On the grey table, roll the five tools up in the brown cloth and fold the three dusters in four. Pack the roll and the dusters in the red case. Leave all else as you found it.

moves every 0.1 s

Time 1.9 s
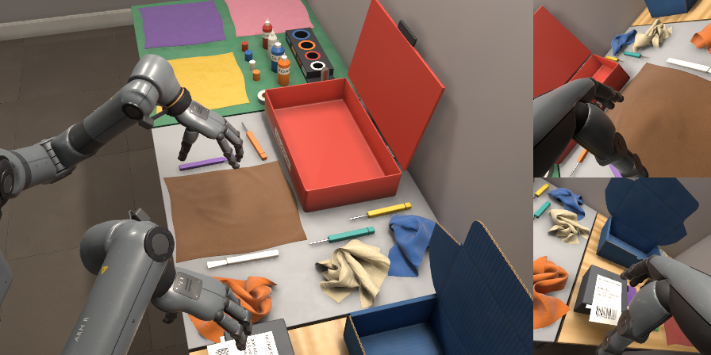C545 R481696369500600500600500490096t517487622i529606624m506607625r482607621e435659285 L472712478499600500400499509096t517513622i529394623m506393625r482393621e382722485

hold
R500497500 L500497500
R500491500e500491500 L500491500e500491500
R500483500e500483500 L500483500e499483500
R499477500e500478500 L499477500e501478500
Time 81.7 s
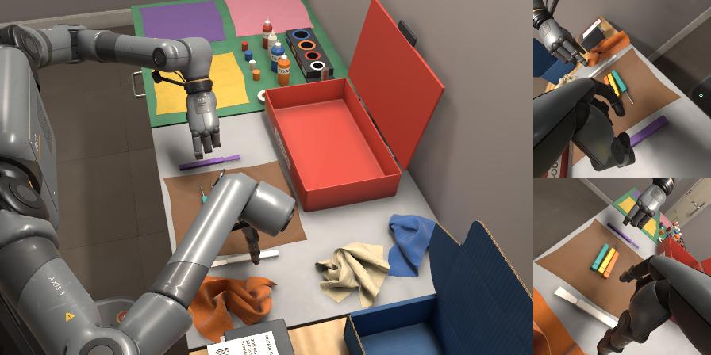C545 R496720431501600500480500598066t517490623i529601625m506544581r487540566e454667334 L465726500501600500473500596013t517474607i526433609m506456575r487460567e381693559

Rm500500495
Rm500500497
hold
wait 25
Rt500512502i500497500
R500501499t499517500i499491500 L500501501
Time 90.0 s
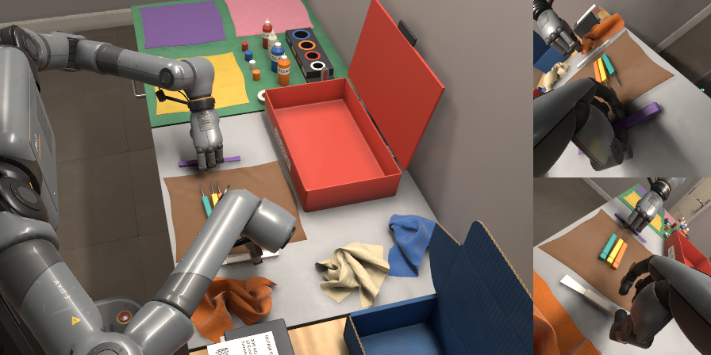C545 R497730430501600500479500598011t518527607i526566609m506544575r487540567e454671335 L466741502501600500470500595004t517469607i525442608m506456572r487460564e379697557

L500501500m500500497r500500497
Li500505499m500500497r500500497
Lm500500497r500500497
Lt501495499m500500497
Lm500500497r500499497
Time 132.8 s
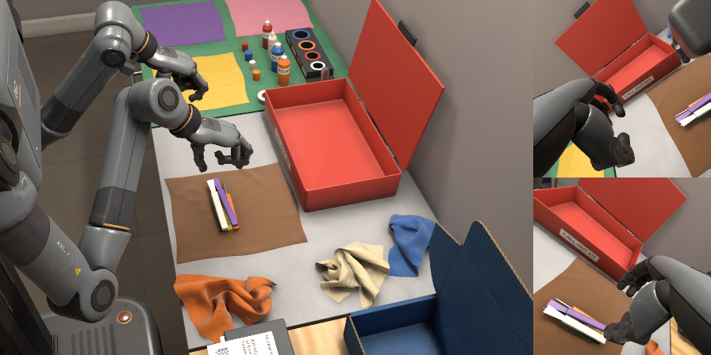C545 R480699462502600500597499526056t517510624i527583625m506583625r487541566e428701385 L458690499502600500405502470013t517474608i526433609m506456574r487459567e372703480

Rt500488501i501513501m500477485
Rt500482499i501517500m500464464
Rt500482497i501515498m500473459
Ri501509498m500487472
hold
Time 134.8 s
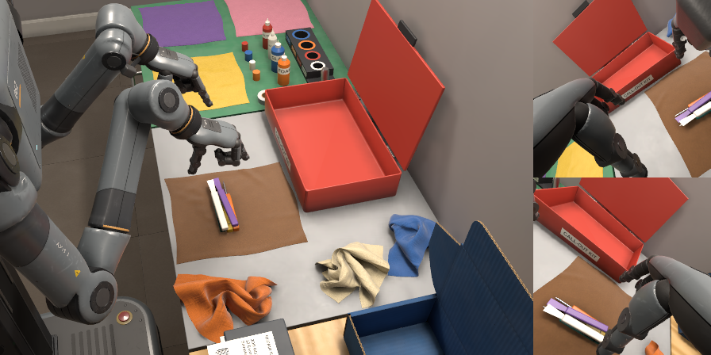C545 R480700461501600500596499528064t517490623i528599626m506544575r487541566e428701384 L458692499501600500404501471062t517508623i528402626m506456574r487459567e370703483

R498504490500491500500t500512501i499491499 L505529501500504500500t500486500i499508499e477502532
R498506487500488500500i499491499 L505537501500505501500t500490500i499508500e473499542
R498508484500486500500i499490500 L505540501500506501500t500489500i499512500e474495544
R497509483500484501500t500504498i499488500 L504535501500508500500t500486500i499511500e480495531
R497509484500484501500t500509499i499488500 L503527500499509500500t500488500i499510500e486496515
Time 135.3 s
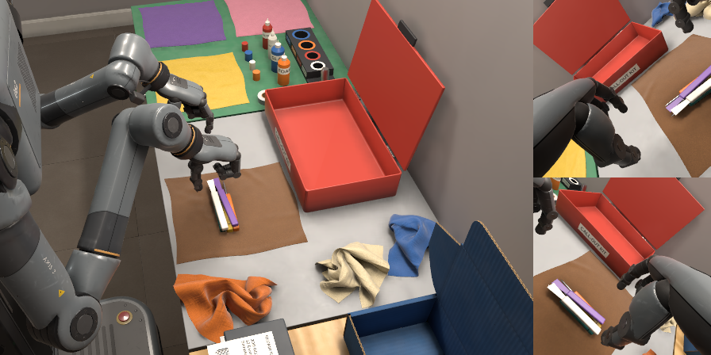C545 R479704454501600500587499550042t517504624i527582625m506544575r487541566e424700371 L461711500500600501402500482033t517487624i527419625m506456574r487459567e358703502

R496508485500485500500t500511500i499488500 L501517498499512500500t500491500i499511500e491498503
R496507487500486500500t500511500i500495500 L500510498500515500500t500495500i500506500e494498504
R496507489500486500500t500510500i500496500 L500507497501517499500t500499500i500505500
R495508491500486501500t500508500 L499507497500517499500t500502500
R494508492500486501500t500499500i500495499m500500499 L499506496500516500500t500498499i500506499r500500499
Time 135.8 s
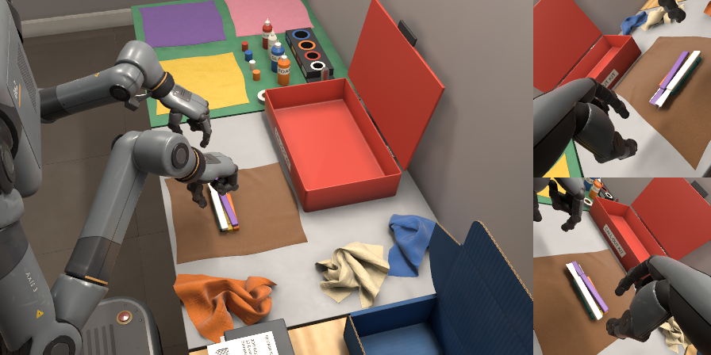C545 R477708447500600500569500572021t517520624i526571625m506544575r487541566e420696358 L461718499500600500400500510020t517480624i526430625m506456574r487459567e354701507

R494508492500487500500t500499500i500499500m500501500 L499505494500516500500t500498500i500500499r500501500
R494508492500487500500t500501500 L498504493500517500500i500499500
R494508492500486500500t500506499i500497499m500500499r500500499 L498504494500517500500r500500501
R493508493500486500500t500502500i500501500m500499500r500500501 L498504494500517500500
R493508493500487500500t500502500 L498504493500516500500
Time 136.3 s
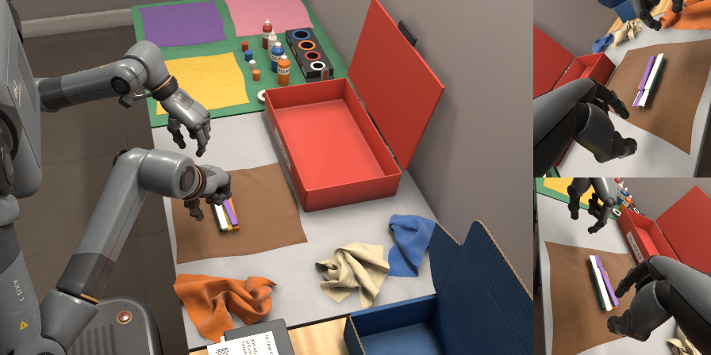C545 R473713443500600500548499588017t517522623i525567624m506544574r487541566e418691348 L460720495500600501409500541018t517478624i526430625m506456574r487460567e355699516

R493509493500486500500m500500501 L497503493500516500500
R493508494500486500500 L496504494499516500500
R492508494500486500500 L496504494500517500500e506497511
R491509494500486501500 L495504494500517500500e507498510
R491509494500487501500 L493504493500517501500e505497510
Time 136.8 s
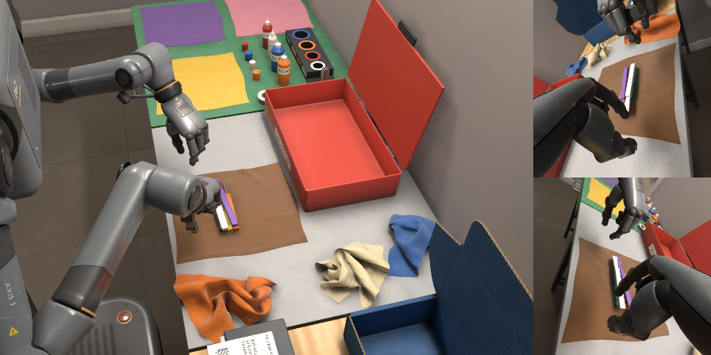C545 R469717439500600501523499597018t517523623i526570625m506544575r487541567e418686341 L458722491501600500427500568018t517478624i526430625m506456574r487460567e358697523

R492508494500487500500 L492503492500517501500
R491508494500486500500 L491503492500516500500
R490509495500486500500 L490504492499516500500
R490509496500486500500 L489503491500516500500
R490508496500487500500 L488503491500516500500
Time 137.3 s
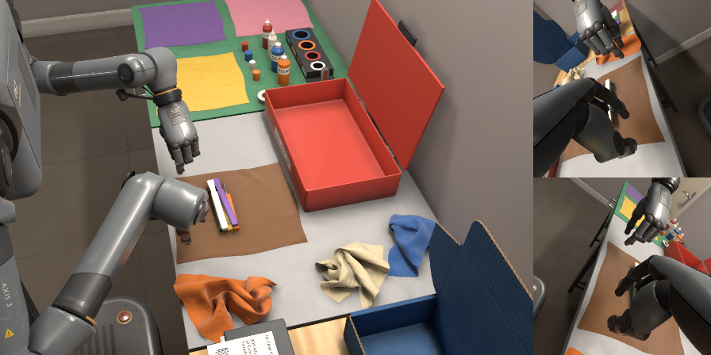C545 R464722436500600501496499600018t517523623i526570625m506544575r487541567e420681337 L453724487500600500452500588018t517478624i526430625m506456574r487460567e360695528

R491507496500488500500 L489502492500515500500
R492507497500489500500 L490502493500513501500
R494505498500492500500 L493501495500509501500
R496502499500496501500 L496501497500505500500
R498501500
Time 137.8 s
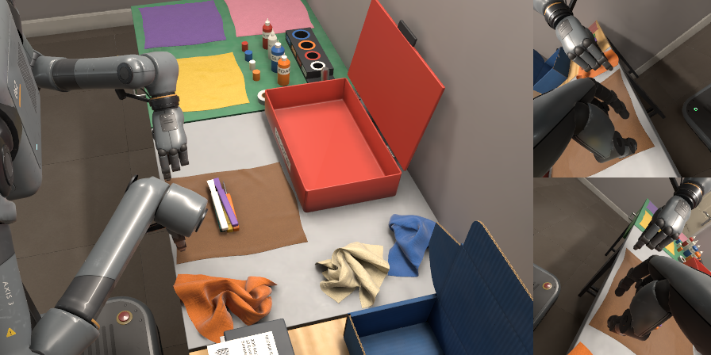C545 R460725434500600501479499598018t517523623i526570625m506544575r487541567e422679335 L448725484500600501471499596018t517478624i526430625m506456574r487460567e361693531

hold
hold
hold
L500501500
R500502501500501500500 L500502500500499500500
R500504501500503500500 L500504499500497500500
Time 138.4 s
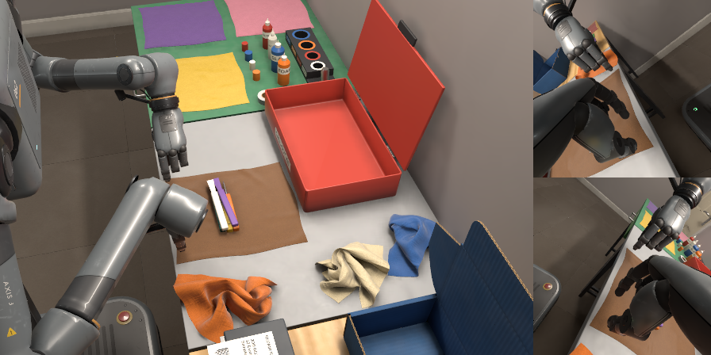C545 R460726435500600501480499598018t517523623i526570625m506544575r487541567e422679336 L448726483500600501470500595018t517478624i526430625m506456574r487460567e361693531

R500506501499504500500 L501506499500496500500
R500508501499505500500 L501507499500495500500
R500509501500506499500 L500508499500494500500
R500509501500506499500 L500509499500493500500
R500509501500506500500 L501509500500493500500
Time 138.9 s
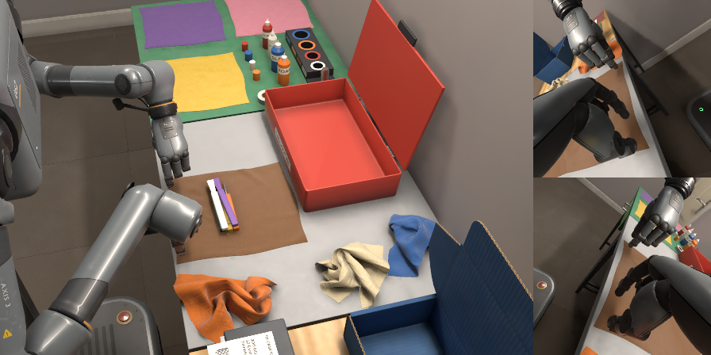C545 R460731435500600500491500600018t517523623i526570625m506544575r487541567e418681336 L449730483500600500460500591018t517478624i526430625m506456574r487460567e358694529

R500509501500506500500 L501509500500494500500
R500508501500505500500 L501509499501494500500
R500508501499505500500 L501508499501494500500
R500507501499505500500 L500506499500495500500
R500505501500503500500 L500504500500497500500
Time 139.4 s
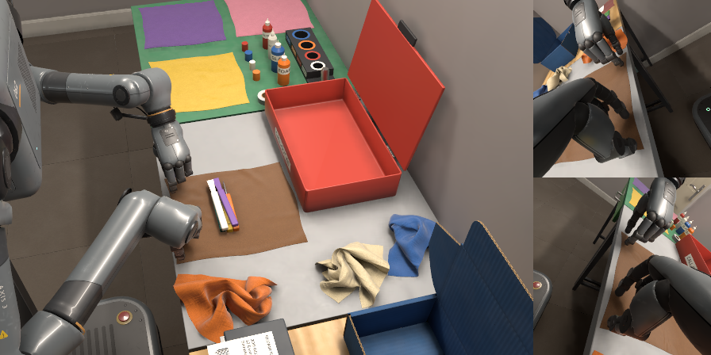C545 R460735436500600499500501600018t517523623i526570625m506544575r487541567e414684338 L449735482499600501450499587018t517478624i526430625m506456574r487460567e355695526

R500503500500502500500 L500503500500498500500
hold
hold
hold
R501500500 L500500500
R501501500 L500502500
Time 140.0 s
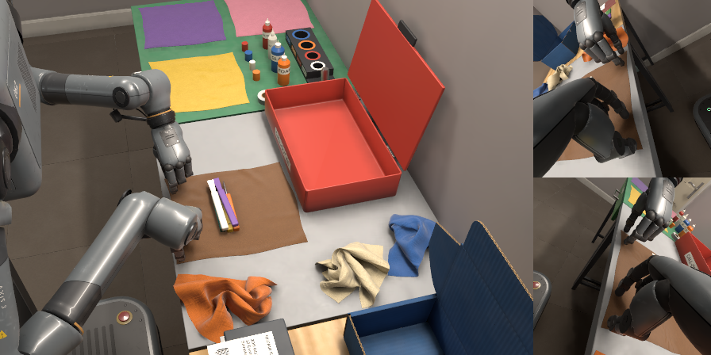C545 R460736436500600499502501600018t517523623i526570625m506544575r487541567e414684338 L449735482499600501449499586018t517478624i526430625m506456574r487460567e355695525

R500502500 L500503500
R500503500 L500503500
R500503500 L500503500
R500503500
L500503501i500499500
Ri500502500
hold
Ri500502501
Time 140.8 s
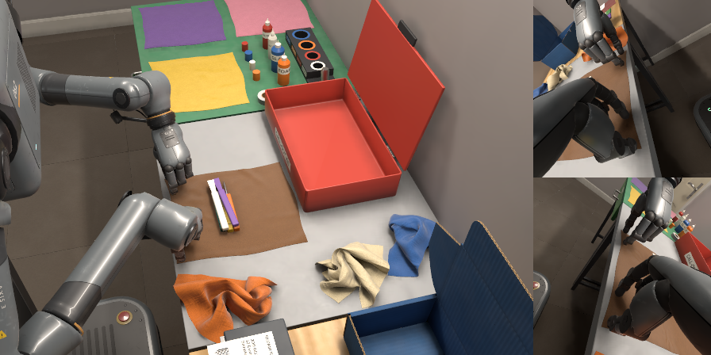C545 R460736436500600500502500600017t517523623i526569625m506544575r487541567e414684338 L449736482500600501449499586018t517478624i526430625m506456574r487460567e354695525

Ri500502501
Li500498501
Ri500503501
Rt499500500
Li500498500
hold
Ri500504500
R499504500t501505500i500496500 L500503500t500494500i500504500
R499503502 L501503498
R499503503 L501503497i500504500
R499503503t500504500i500495500 L501503497t500495500i500505500
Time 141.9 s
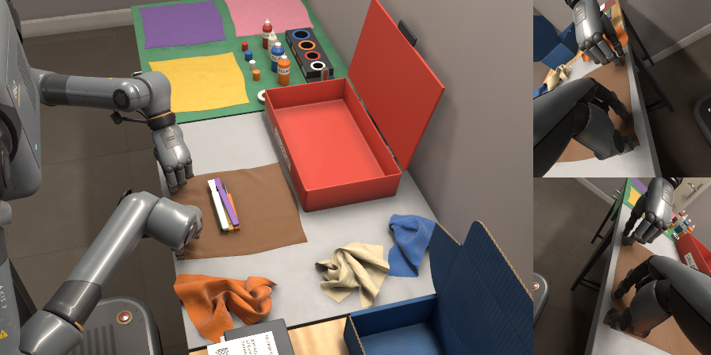C545 R460736437500600500502500600012t517527623i525565625m506544575r487541567e414685339 L449736482500600501449499586012t517473624i525433625m506456574r487460567e355695525

R499503503i500496500 L501503496t500495500
R499503503t500503500i500496500 L501503496t500495500i500504500
R499503503t500504500i500496500 L501503496t500495500i500504500
R499503504t500504500i500496500 L501503496t500495500i500504501
R499503503t500504500i500497500 Lt500494500i499503501
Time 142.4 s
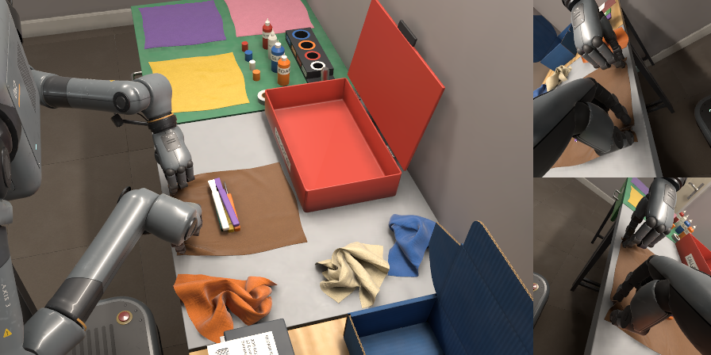C545 R460736439500600499502501600002t517532624i524557624m506544575r487541567e415686340 L450736480500600501449499586001t516466624i525442625m506456574r487460567e356696524

Rt500504500i500497501 L500503499t500494499i499504500
Rt500505500i500497501 Lt500494500i499505500
Rt500505500i499496500 L499504500t500495500i499505500
Rt500506500i499494499 Lt500495500i499506499
Rt501504499i500497499 Lt500493499i499507498
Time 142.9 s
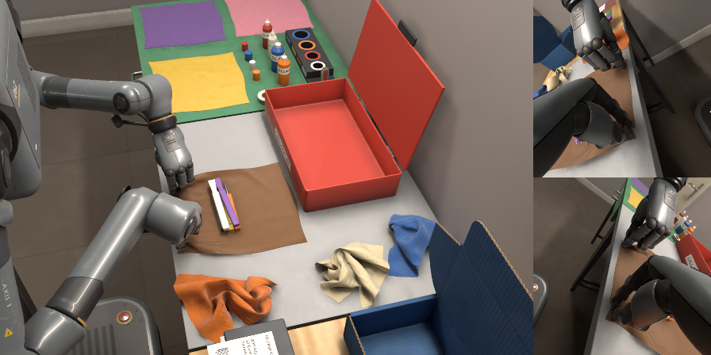C545 R459736440500600500502500600000t515534625i524553626m506544575r487541567e415686341 L450736479500600501449499586000t516461625i524447626m506456574r487460567e356696524

Rt502509497i499492497m500500499r500500499 L499503501t501494498i500505498
Rt503515496i499487495m500500497r500500497 Lt501490497i499510497m500500499r500500498
Rt502514496i499489495 Lt502486495i499514494m500500497r500500497
Rm500500497r500500497 L500504501r500500497
Rt503514496m500500497r500500497 Lm500500497r500500497
